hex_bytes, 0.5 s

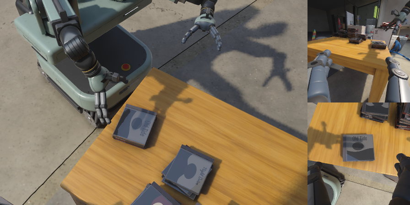R -101 967 631, 45 87 -20, -32 -6 -95, 126, tips 0 -92 135, 12 91 136, -12 90 136. L 228 1014 956, -20 7 -98, -98 1 20, 126, tips 0 75 145, 12 -74 147, -12 -74 147. Camera 1114, 2 84 54, 100 -3 0

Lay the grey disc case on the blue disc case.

done
